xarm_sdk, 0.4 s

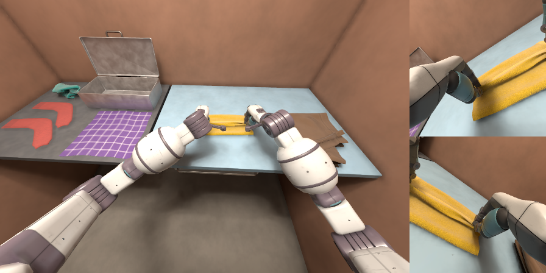R 771 -206 890, 35 3 -94, 93 9 35, 0, tips 22 57 151, 31 67 155, 6 60 151. L 759 37 887, 35 2 -94, -94 -6 -35, 0, tips 23 -53 151, 27 -72 155, 6 -68 153. Base. Head 3 49. Camera 208 4 1406, 66 3 -75, 5 -100 0
right.set_servo_cartesian([770.9, -206.4, 889.5, 159.6, 0.2, 95.2])
right.set_gripper_position(0)
right.move_thumb(21.9, 57.1, 150.5)
right.move_index(30.9, 66.8, 154.8)
right.move_middle(6.2, 60.1, 151.4)
left.set_servo_cartesian([759.3, 36.5, 887.0, -159.7, 0.0, -86.5])
left.set_gripper_position(0)
left.move_thumb(23.5, -52.7, 151.0)
left.move_index(26.6, -72.3, 154.8)
left.move_middle(5.9, -67.7, 153.3)
base.move(0.0, 0.0, 0.0)
head.move(2.8, 48.8)

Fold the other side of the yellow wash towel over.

right.set_servo_cartesian([768.7, -207.3, 889.2, 161.3, 0.1, 95.2])
right.move_thumb(21.9, 49.9, 152.6)
right.move_index(29.9, 66.8, 153.9)
right.move_middle(6.2, 67.1, 154.4)
left.set_servo_cartesian([756.6, 36.4, 887.0, -161.4, 0.0, -86.5])
left.move_thumb(21.6, -45.6, 153.1)
left.move_index(29.9, -70.4, 154.8)
left.move_middle(5.9, -70.8, 154.3)
